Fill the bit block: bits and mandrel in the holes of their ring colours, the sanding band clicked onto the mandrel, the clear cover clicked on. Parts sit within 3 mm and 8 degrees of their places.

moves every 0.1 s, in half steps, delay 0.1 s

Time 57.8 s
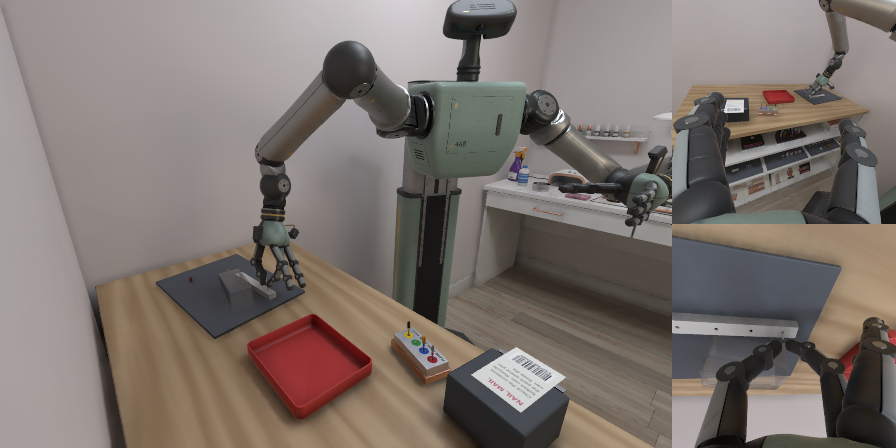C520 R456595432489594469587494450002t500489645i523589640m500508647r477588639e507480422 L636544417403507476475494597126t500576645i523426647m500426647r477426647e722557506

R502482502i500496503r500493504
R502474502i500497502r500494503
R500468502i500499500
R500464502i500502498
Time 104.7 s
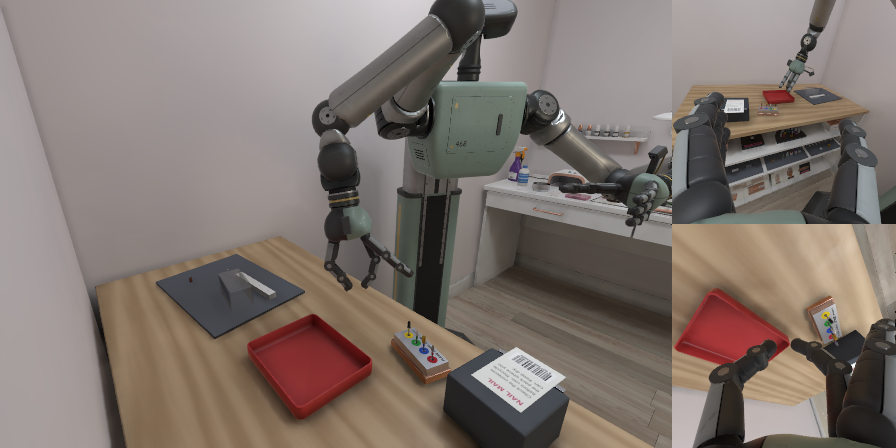C520 R506575395512596476599487496016t500482645i523598633m500516647r477600631e555460423 L636544417403507476475494597126t500576645i523426647m500426647r477426647e722557507

R406496549506524501500e433500496
R408496549506522501500
R408498551508522501500
R406500551508524499500
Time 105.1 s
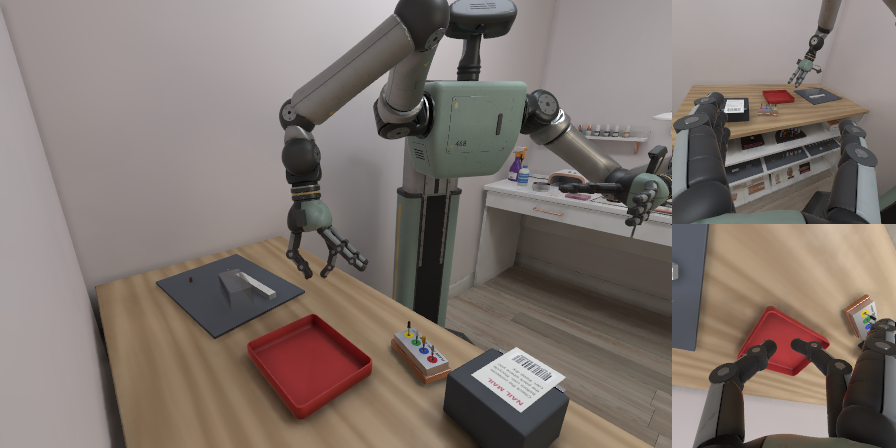C520 R486574405508597479597487478016t500482645i523598633m500516647r477600631e539460422 L636544417403507476475494597126t500576645i523426647m500426647r477426647e722557507

R408500549506524499500
R410502550506522501500
R408502551506522501500
R408504551506524501500
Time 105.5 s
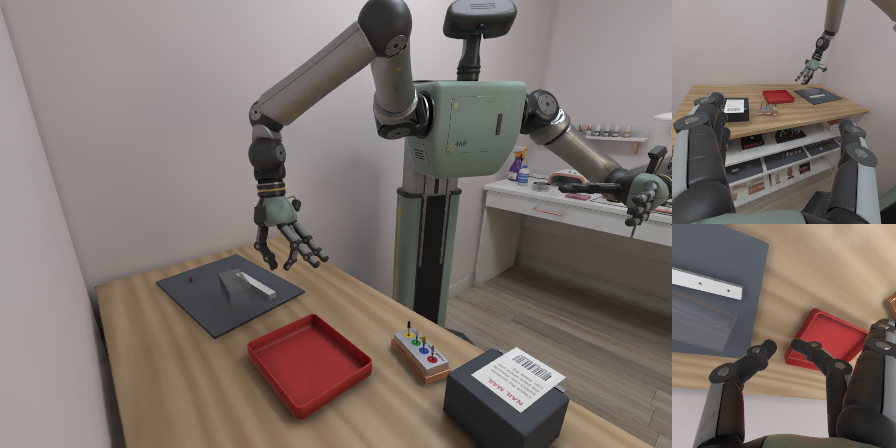C520 R465575416505598483591488461016t500482645i523598633m500516647r477600631e523462423 L636544417403507476475494597126t500576645i523426647m500426647r477426647e722557507

R410506550506524499500
R408508551508522499500
R408510551508522501500
R410510548506522501500
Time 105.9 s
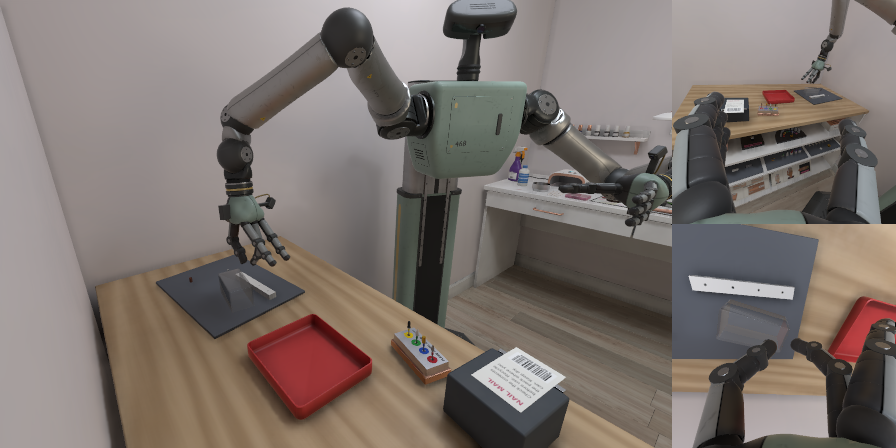C520 R445577426503599488583490445016t500482645i523598633m500516647r477600631e506466428 L636544417403507476475494597126t500576645i523426647m500426647r477426647e722557507

R410510550506524501500
R410510550506524501500
R410512550506522501500
R410514550506522499500
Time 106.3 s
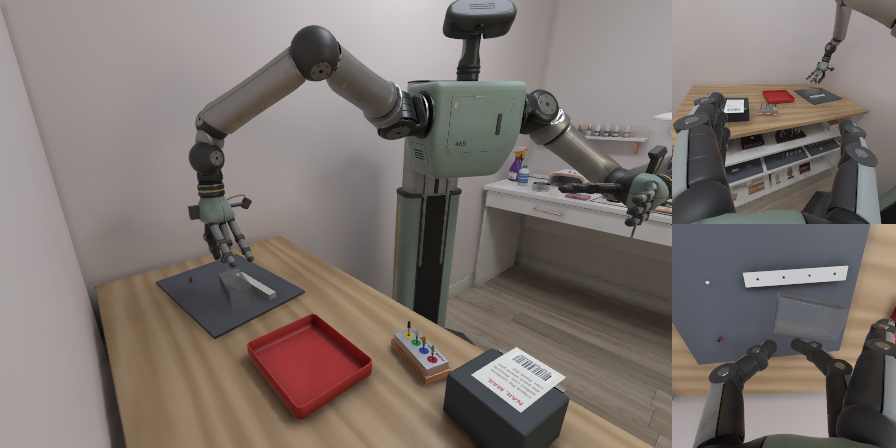C520 R425579437501600492572494431016t500482645i523598633m500516647r477600631e491471436 L636544417403507476475494597126t500576645i523426647m500426647r477426647e722557507

R410516550506524499500
R414520548506522501500
R420528545506522501500
R439536536506520501500
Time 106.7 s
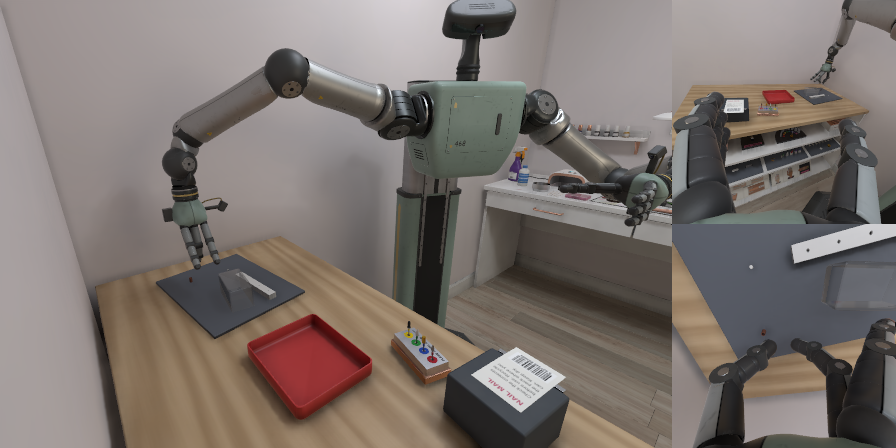C520 R408583446501600497561497421016t500482645i523598633m500516647r477600631e475479449 L636544417403507476475494597126t500576645i523426647m500426647r477426647e722557506

R464544521504516502500
R485540509502510502500
R498532504
R502520502
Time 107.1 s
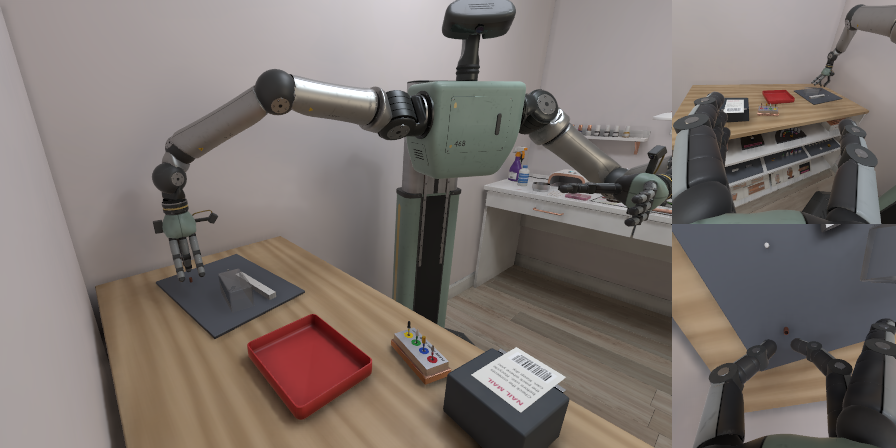C520 R398593451501600500550500413016t500482645i523598633m500516647r477600632e467488457 L636544417403507476475494597126t500576645i523426647m500426647r477426647e722557506

R502508502
R500502502
hold
hold
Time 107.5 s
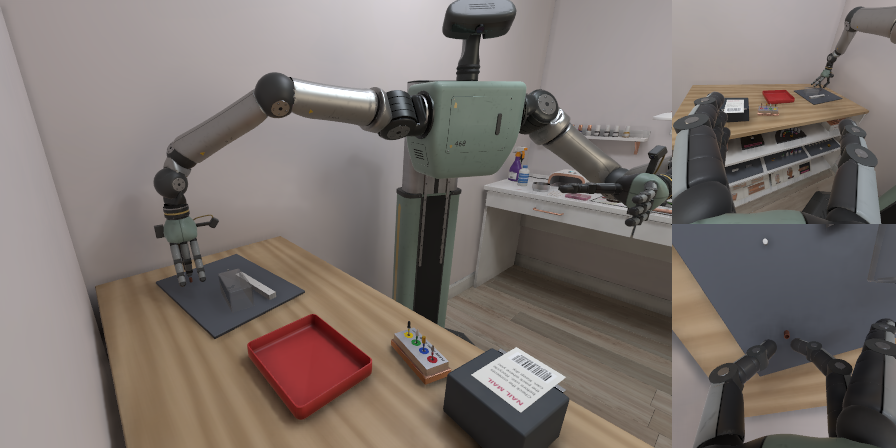C520 R398596451500600500550500414016t500482645i523598633m500516647r477600632e467489458 L636544417403507476475494597126t500576645i523426647m500426647r477426647e722557506

hold
hold
hold
R504496502
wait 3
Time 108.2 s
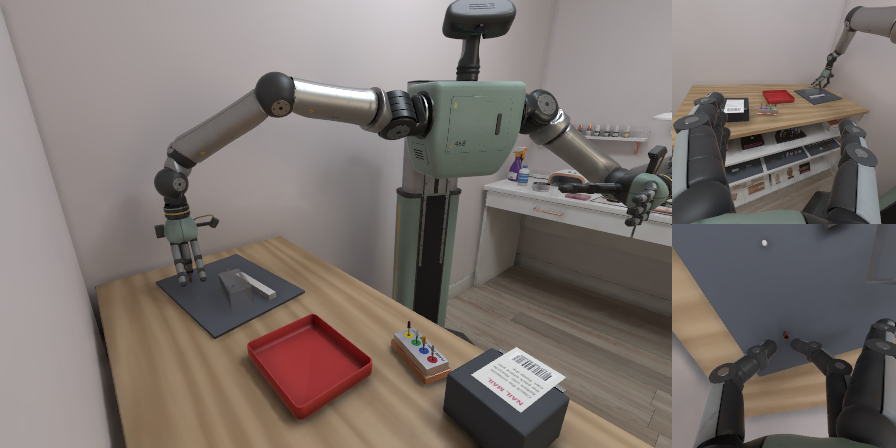C520 R399596451500600500550500414016t500482645i523598633m500516647r477600632e467489457 L636544417403507476475494597126t500576645i523426647m500426647r477426647e722557506

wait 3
R502504502
R504514500
R504520498
R502520500500500502500
R502516502
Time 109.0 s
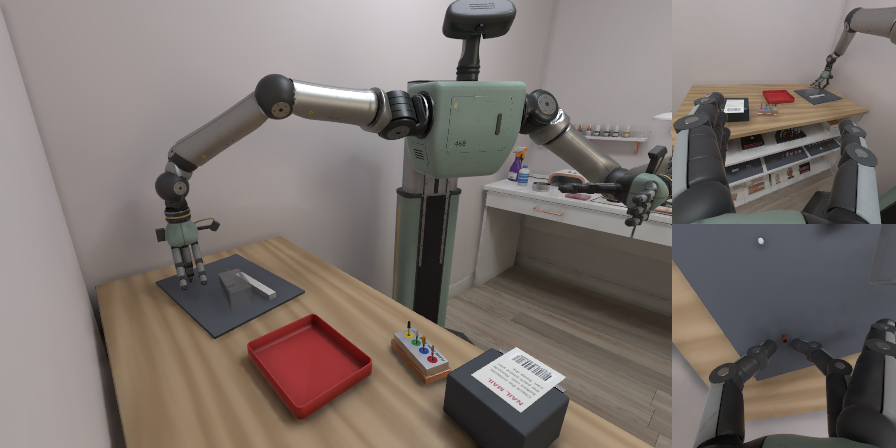C520 R399599450500600500550500414016t500482645i523598633m500516647r477600632e466490457 L636544417403507476475494597126t500576645i523426647m500426647r477426647e722557506

R502510502
R500504502
R500502502
hold
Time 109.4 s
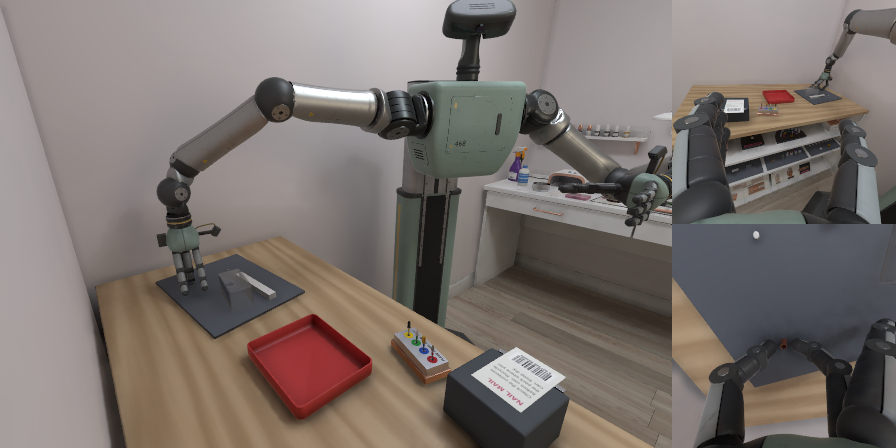C520 R399601450500600500551500414015t500482645i523598633m500516647r477600632e466492457 L636544417403507476475494597126t500576645i523426647m500426647r477426647e722557506

hold
hold
R502500504
hold
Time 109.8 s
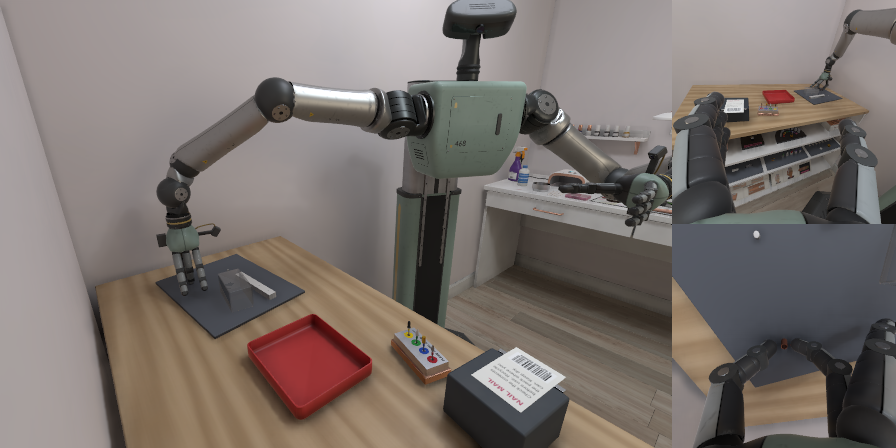C520 R399602450500600500551500414015t500483645i523598633m500516647r477600631e466492457 L636544417403507476475494597126t500576645i523426647m500426647r477426647e722557506

hold
R502498502
R502496502
R502496504
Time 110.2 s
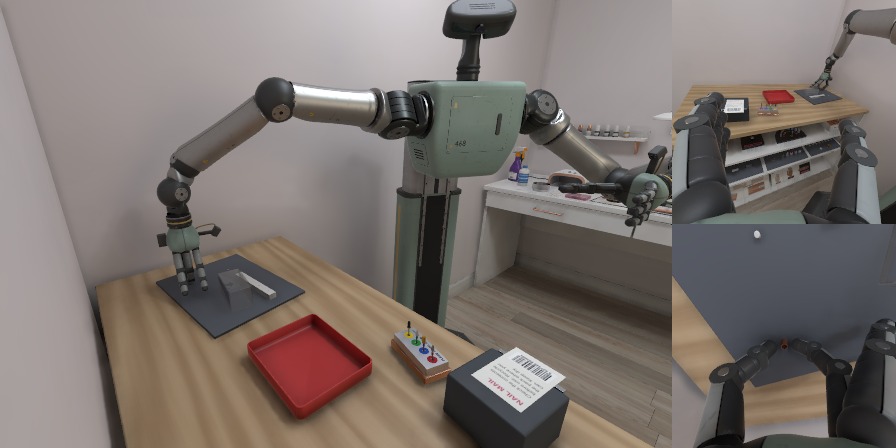C520 R399602450500600500551500414015t500483645i523598633m500516647r477600631e466492457 L636544417403507476475494597126t500576645i523426647m500426647r477426647e722557506

R504498504
hold
R502500502
hold
hold
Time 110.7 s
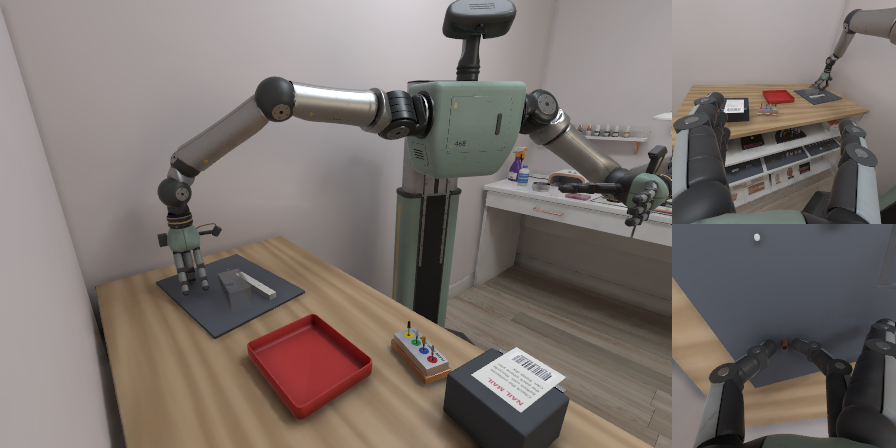C520 R399602450500600500551500414015t500483645i523598633m500516647r477600631e466492457 L636544417403507476475494597126t500576645i523426647m500426647r477426647e722557506

Rt500501500i500505496m500498500r500503498
Rt500505500m500495500
Rm500494500
Rt500505500m500494500
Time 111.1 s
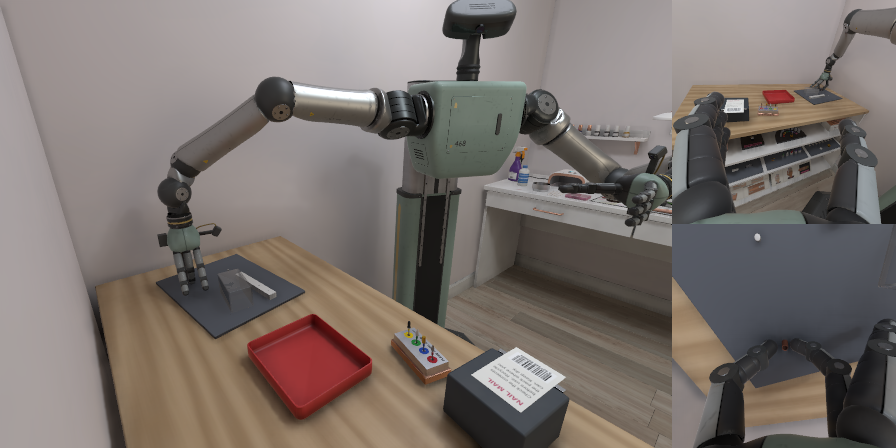C520 R399602450500600500550500414013t500484645i523600632m500514647r477601630e466492457 L636544417403507476475494597126t500576645i523426647m500426647r477426647e722557506

Rt500505500m500494500
Rt500503500m500499500
Rt500503498m500494497r500499501
Rt500505497i500497502m500491495r500494505
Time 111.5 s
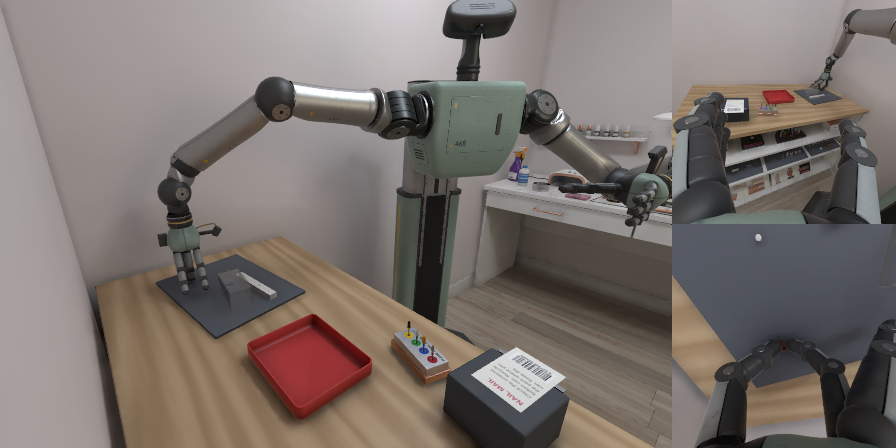C520 R399601450500600500551500414005t500487645i523602630m500510648r477602629e466492457 L636544417403507476475494597126t500576645i523426647m500426647r477426647e722557506

Ri500494505
R502496502t500505498i500493505r500494505
R502490502t500504499i500496503m500493498r500494505
R500482502t500503500m500495499r500493505
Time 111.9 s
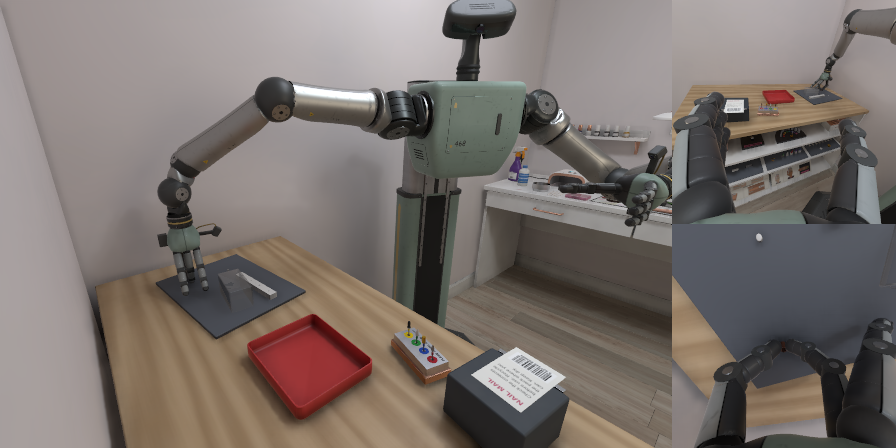C520 R399602450500600500550500414003t500488644i523594636m500509646r477597634e466492457 L636544417403507476475494597126t500576645i523426647m500426647r477426647e722557506

R500478502t500503499i500503498r500496503
R502474502i500505497r500499501
R502474502r500499500
R502478502r500501499
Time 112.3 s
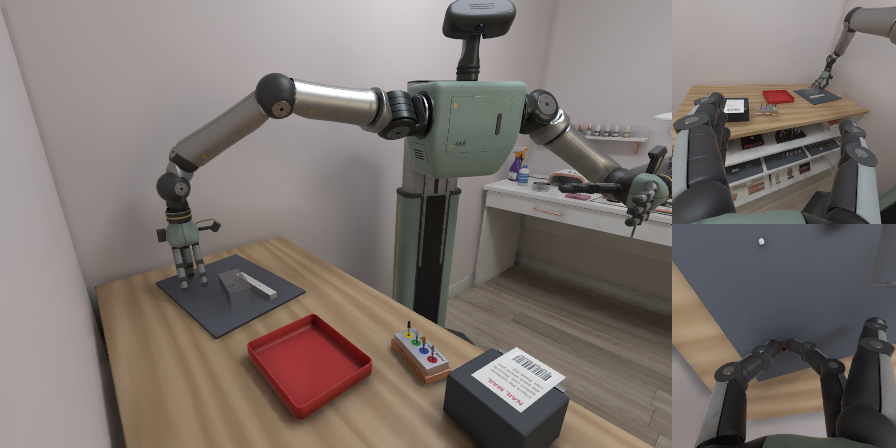C520 R399598450500600500550500414004t500488645i523592638m500509647r477592638e467489456 L636544417403507476475494597126t500576645i523426647m500426647r477426647e722557506

R502484502
Rr500499500
R500496502
R500496502
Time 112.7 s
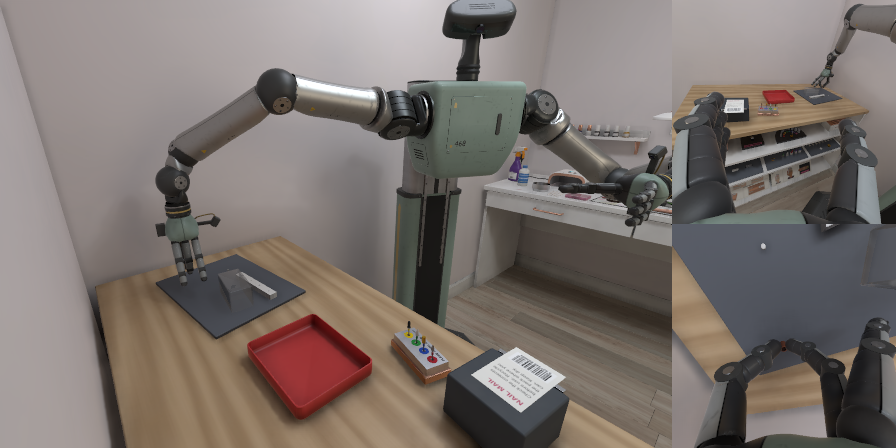C520 R399594450500600500550500414004t500488645i523593637m500509647r477590638e468487456 L636544417403507476475494597126t500576645i523426647m500426647r477426647e722557506

hold
R502496502
R502482502
R504466502500498500500
R523460490500494498500
